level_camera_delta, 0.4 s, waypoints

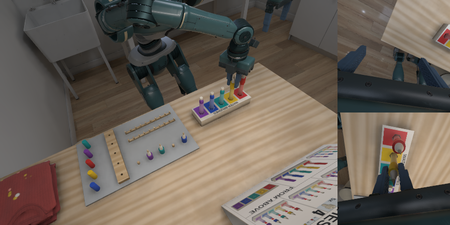R 181 517 568, 0 100 0, 75 0 -66, 20. L 373 396 767, 0 100 0, -78 0 -62, 110. Base. Camera 640, -11 75 65, 99 14 0

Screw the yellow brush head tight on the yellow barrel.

R500500500500474500513 L500500500 B500500500
